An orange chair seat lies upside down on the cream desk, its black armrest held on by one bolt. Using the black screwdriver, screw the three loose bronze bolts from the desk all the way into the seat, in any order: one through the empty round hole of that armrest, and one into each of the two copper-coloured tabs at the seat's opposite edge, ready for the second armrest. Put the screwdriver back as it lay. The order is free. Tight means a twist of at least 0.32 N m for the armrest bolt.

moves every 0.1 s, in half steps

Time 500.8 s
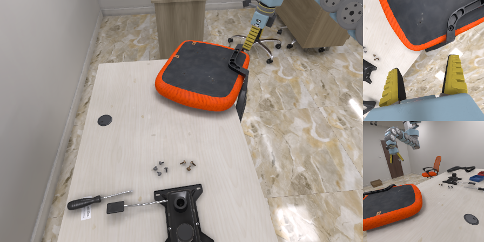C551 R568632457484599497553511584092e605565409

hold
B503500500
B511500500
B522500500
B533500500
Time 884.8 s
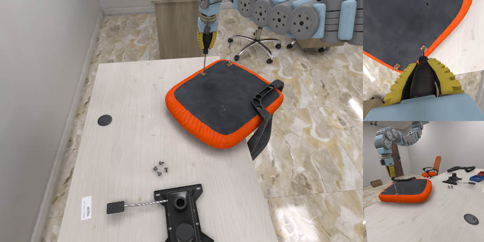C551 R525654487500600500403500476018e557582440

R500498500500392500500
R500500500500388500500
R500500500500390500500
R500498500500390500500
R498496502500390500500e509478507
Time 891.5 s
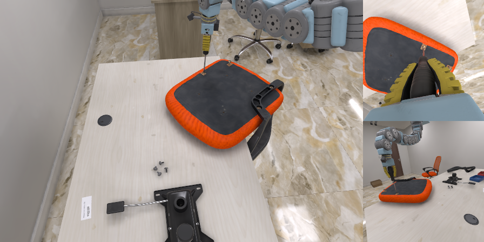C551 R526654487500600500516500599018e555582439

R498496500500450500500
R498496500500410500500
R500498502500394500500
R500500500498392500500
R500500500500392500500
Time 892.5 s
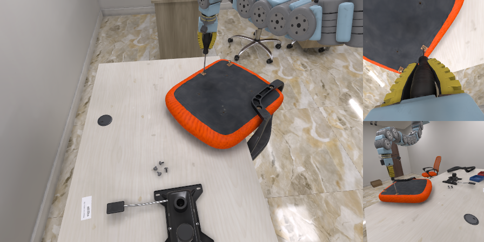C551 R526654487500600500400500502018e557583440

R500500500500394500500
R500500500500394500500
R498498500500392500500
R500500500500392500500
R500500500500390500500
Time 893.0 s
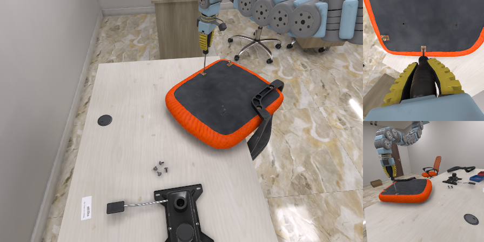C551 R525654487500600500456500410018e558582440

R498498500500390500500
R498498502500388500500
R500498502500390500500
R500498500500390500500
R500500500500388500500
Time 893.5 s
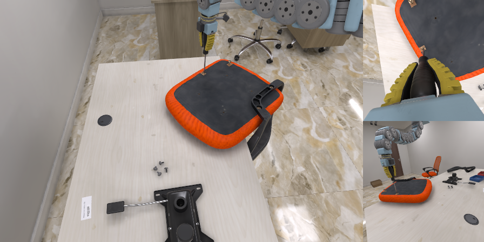C551 R525654487500600500558499418018e559578443

R498498502500392502500
R502498500500396500500
R502500500500420502500
R500500500500460502500
hold
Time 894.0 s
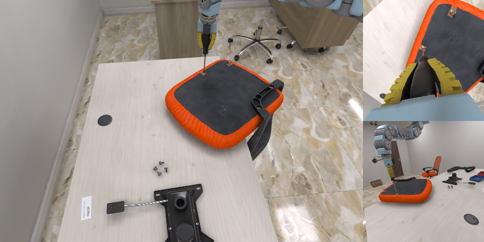C551 R525654487499600500599501484018e560568447

hold
hold
R502500498
hold
R500502498
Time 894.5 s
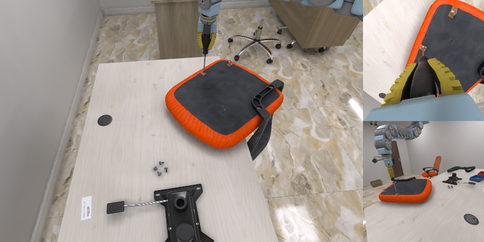C551 R525654487499600501599501484018e561567447

R500504498498500498500
hold
hold
hold
R502502498
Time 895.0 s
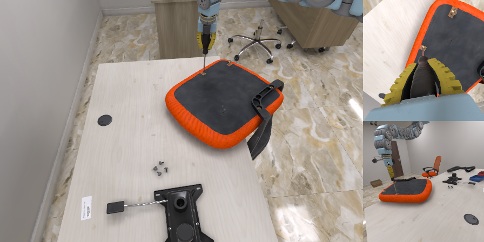C551 R525654487500600500599500484018e560568447

hold
hold
R502502496
hold
hold
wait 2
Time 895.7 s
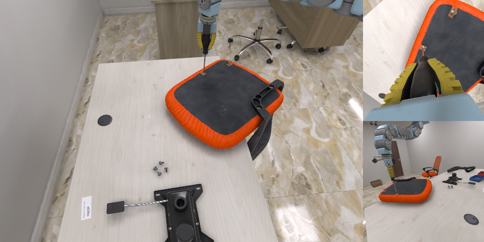C551 R525654487500600501599500484018e560568447

R500500498
hold
R500502496
hold
R502500500
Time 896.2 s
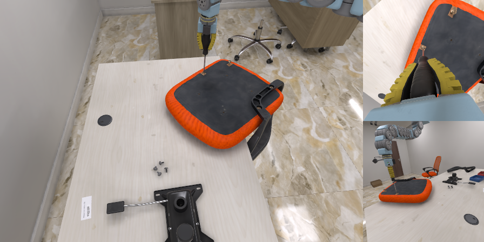C551 R525655487500600500599500484018e560568447

hold
hold
hold
R500502500
R500506500500508500500
R500504498500546500500e501518494
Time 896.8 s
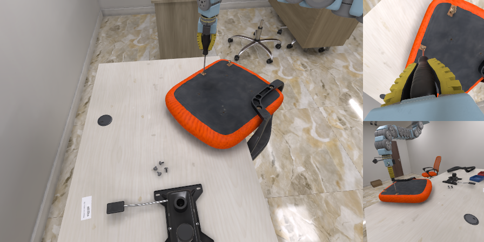C551 R525655487500600500597500477018e560569447

R500504500500586500500
R502504500500606500500
R502504500500610500500
R502504502500612498500
R500506502500614498500
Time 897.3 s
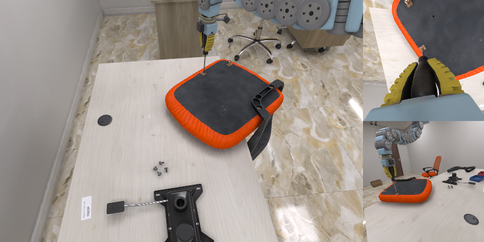C551 R525655487499600500542500409018e560579442

R502506502500612498500
R504506500500610498500
R504506500500612496500
R504506500500612496500
R504506500500610496500
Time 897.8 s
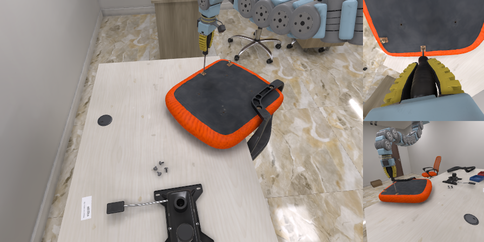C551 R525655487499600501433500425018e558583440

R504506500498610498500
R504506500498610498500
R504506498498612498500
R502500500500472500500
R500500498
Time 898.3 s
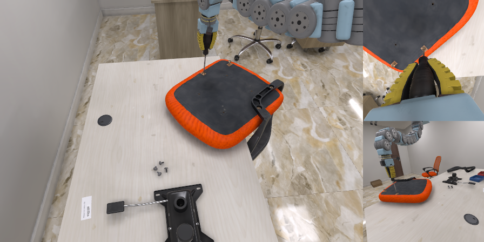C551 R526655487500600500406500466018e557582440

hold
hold
hold
R498504498
R498506500
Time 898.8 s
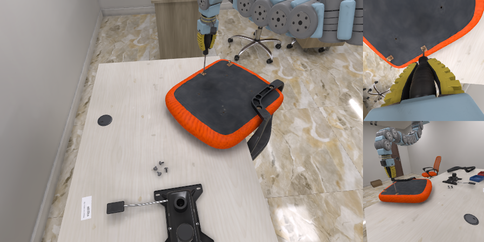C551 R526655487500600500410500456018e557582440

hold
R500506498
hold
hold
R500506498500518502500
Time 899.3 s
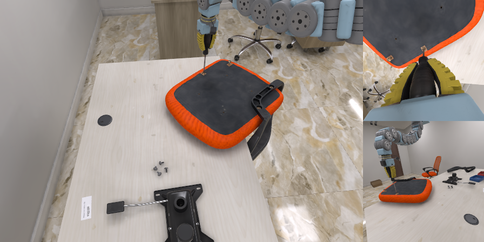C551 R526655487500600500409500458018e557582441

R500506498500532502500
R500506498500522502500
R500506500498508502500
hold
hold
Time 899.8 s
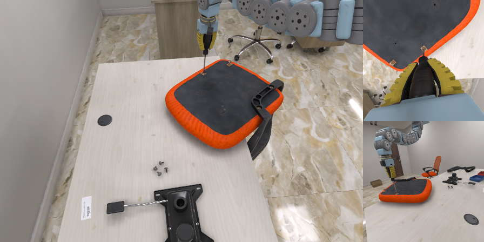C551 R526655488500600499405500470018e557582441

hold
R500506498500508502500
R500506498500514502500
hold
hold
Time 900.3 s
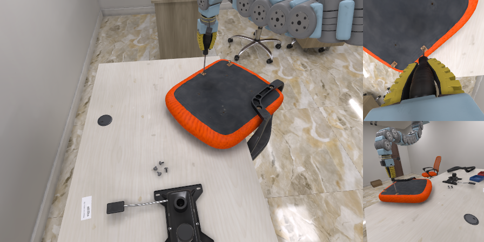C551 R526655487500600500403500476018e557582440

hold
R500506500500508502500
R500506500500514502500
R500506498500510502500
hold
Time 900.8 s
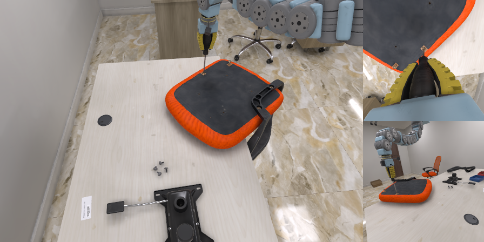C551 R526655487500600500402500481018e557582440

hold
R500506498500508502500
R500506498500514502500
R500506500498512502500
hold
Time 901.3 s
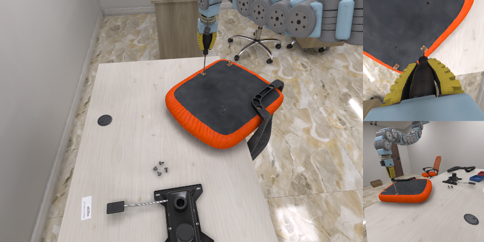C551 R526655488500600499401500485018e556582440

R500506498500508502500
hold
hold
hold
R500504498500498502500
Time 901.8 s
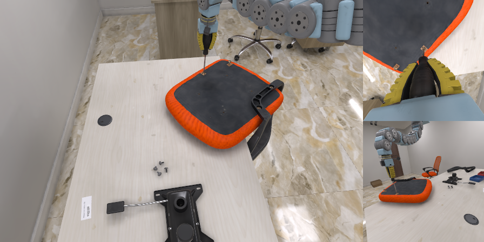C551 R526655487500600500401500486018e557582440

R500502498500490502500
R500502498500486502500
R500498500500484500500
R500490500
R500480500
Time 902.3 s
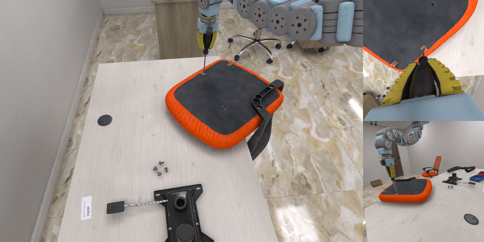C551 R526654487500600500403500475018e557583440

R500474500
R502474500
R500484502
hold
R500498502500498500500
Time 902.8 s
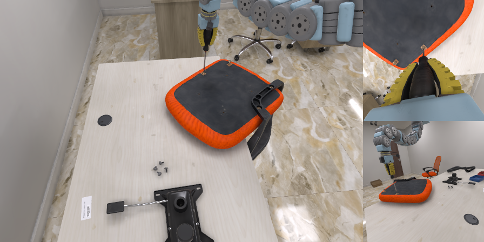C551 R526650487500600500403500475018e557582440

hold
hold
R506492503502488502500
R515486508504474502500
R525484511506462501500
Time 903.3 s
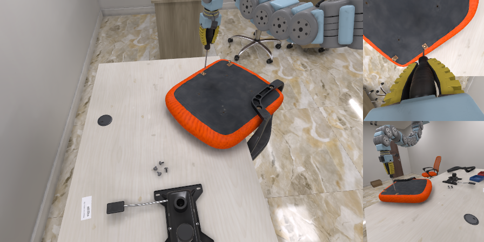C551 R528648488498600502408499461018e559583439

R528476517508452503500
R532484514508446501500
R530490517510444499500
R530496517510446499500
R530496517508446497500
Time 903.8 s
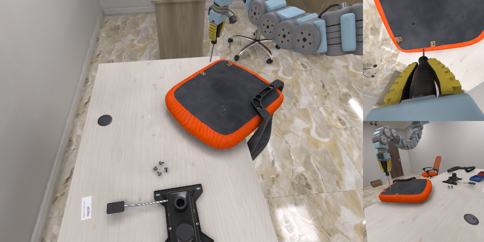C551 R537644493494599510439504421018e567588437

R530500515506444495500
R530502515506444495500
R534502516505446493500
R532500516503446494500
R528500515503446494500
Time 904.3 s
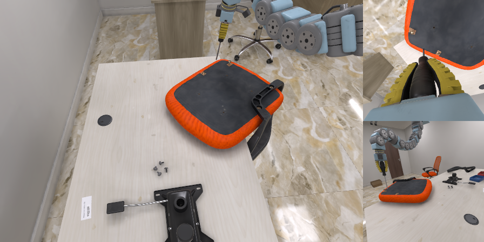C551 R545644497494599511488510401018e573589440

R532500514503446492500
R532498514501444492500
R530496517499444492500
R530496517497446492500
R532494514495446493500
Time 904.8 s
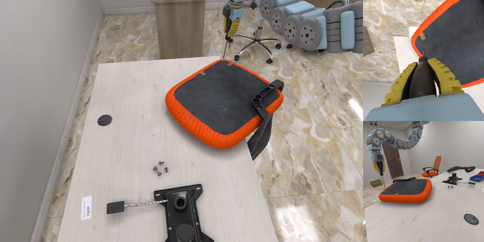C551 R554644501496600507541508409018e578587444

R532490516495446494500
R530492517493446495500
R528494513493450495500
R521492512496456496500
R515508508498472496500
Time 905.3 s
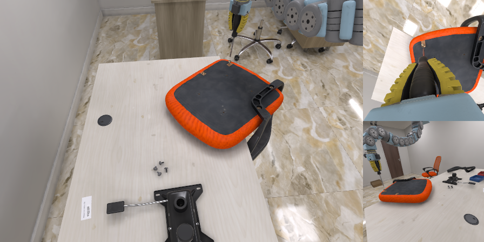C551 R562643505499600500578501437018e581579450

R507522505500488498500
R502518500500496500500
hold
hold
hold
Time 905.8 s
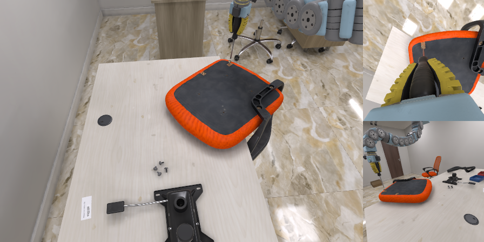C551 R562646505499600500580501440018e581580451

R500508502500500498500
R498514504
R498514504
R498508504
hold
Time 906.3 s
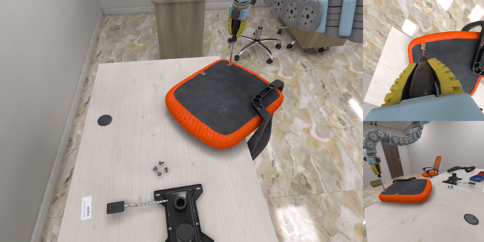C551 R562649506500600500580500440018e580579452

R500500500
hold
hold
R498502500
R496504500
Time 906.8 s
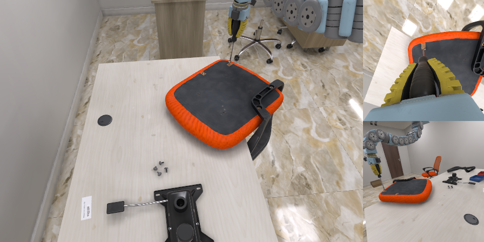C551 R562650506500600500580500440018e580580452

hold
R500504500
R500504500
R500500500
hold
hold
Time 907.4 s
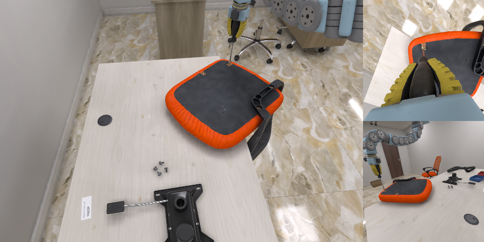C551 R562650506500600500580500440018e579580452

R500502500
R500504500498508500500
R500504500500546500500
R500504498500586500500
R500504498500604500500
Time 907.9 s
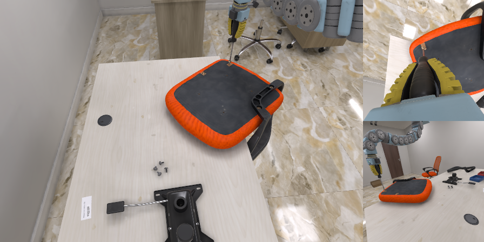C551 R562650506500600500555500416018e579579452

R502504498500610500500
R502504498500612500500e486480498
R500504498500614500500
R500504498500612498500
R500504496500610498500
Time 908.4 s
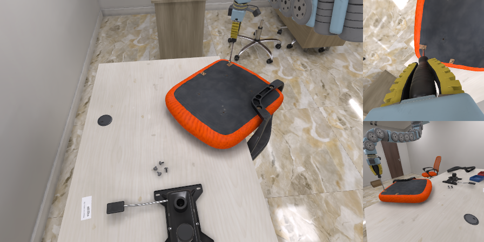C551 R562650506500600500453500412018e575573452

R500504496500610500500
R499504494502608498500
R500504496500608498500
R500504498498608500500
R502504498500608500500
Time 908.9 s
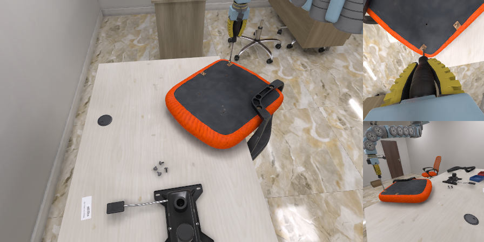C551 R562650506500600500400500497018e572564454

R500504496500608500500
R500504496500610500500
R500504498498610500500
R500504498498606500500
R502504498500604500500
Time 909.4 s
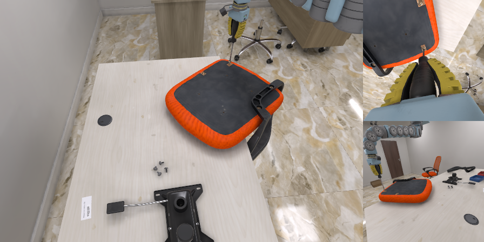C551 R562651506500600500447500585018e572564454

R500504496500604500500
R500504498500604500500
R500504498498604500500
R502504498498604500500
R502504498500604500500
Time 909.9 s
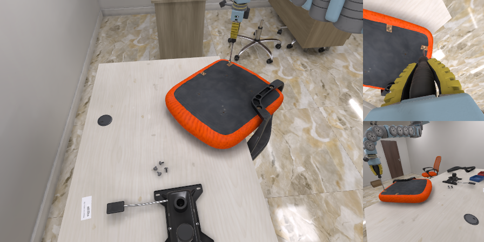C551 R561651506500600500543500590018e572564454

R500504498500572500500
R500504498498530500500
R502504498
hold
R502504496500498500500
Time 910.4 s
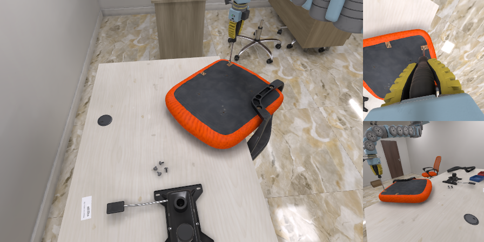C551 R561651506500600500570500571018e572564454

R500500498500490500500
R500496498498478500500
R500494498498478500500
R500492498498488500500
R498492500498464498500
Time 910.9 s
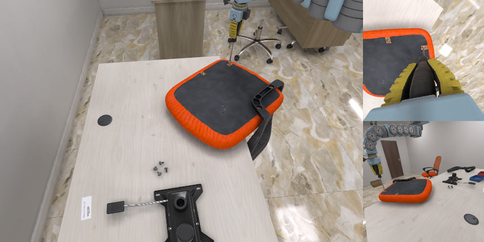C551 R562650506500600501560500580018e571562453

R500496500498424498500
R502498502500402500500
R500498502500396502500
R500498502500394500500
R502500500500394500500
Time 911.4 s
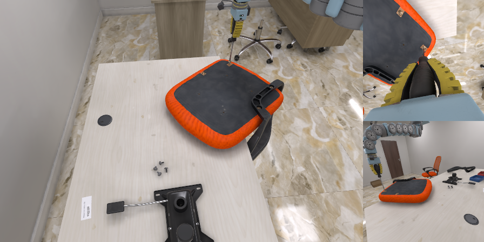C551 R561649506500600500476500597018e572560455

R500502498500394500500
R500498502500392500500
R500498502498390500500
R500498502500390500500
R500500500500390500500
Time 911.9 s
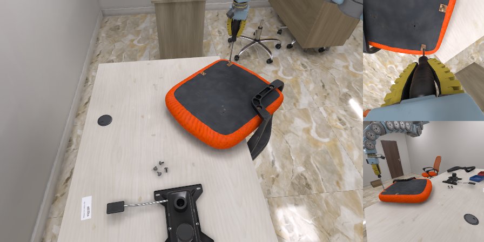C551 R561650506501600501404500527018e574554459

R500498498498388500500
R500496502498388502500
R500498504498390502500
R502500502500390502500
R500500500500390502500
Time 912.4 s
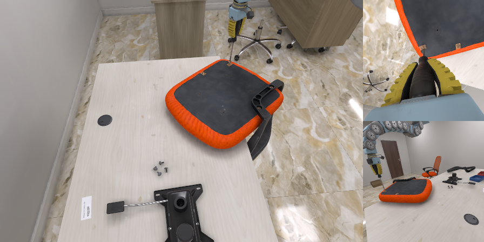C551 R562650506500600500423500436018e578552462

R500498502500390500500
R500500500500388500500
R500500502500390502500
R500500502500390502500
R502504498498390500500
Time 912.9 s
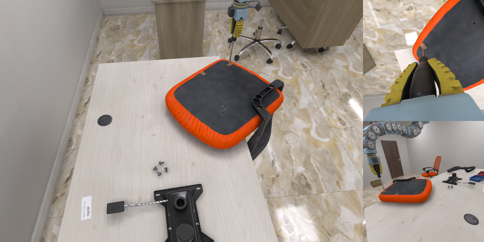C551 R562649506500600500529500404018e583556461

R500504498500390500500
R500502498500412500500
R500500502500456500500
R500502500500488502500
hold
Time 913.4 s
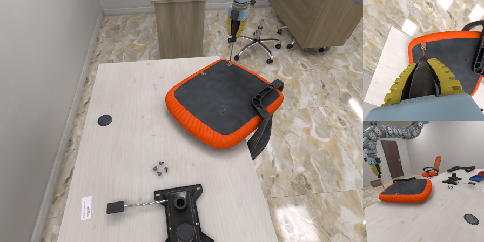C551 R561650506500600500580500440018e586561460

hold
hold
R500502500
hold
R500504500
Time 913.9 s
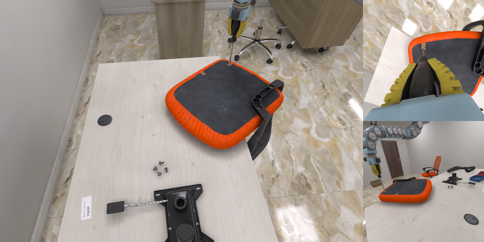C551 R562650506500600500580500440018e586561460

hold
hold
R498502498
R498502498500500500500
hold
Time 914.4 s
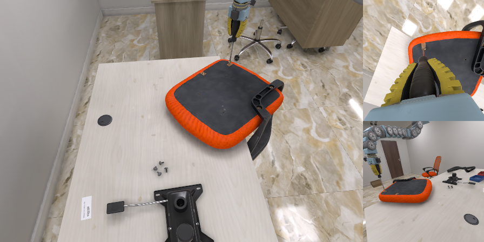C551 R561650506500600500580500440018e585561460

R498502500
hold
R498504500
hold
hold
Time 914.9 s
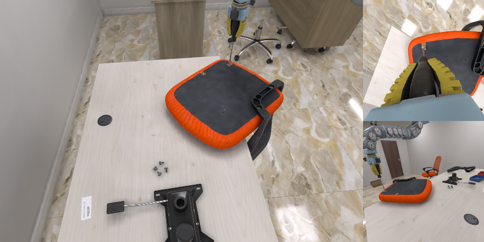C551 R561650506501600500580499440018e585562459

R502502500
R504502500
hold
R504502502
hold
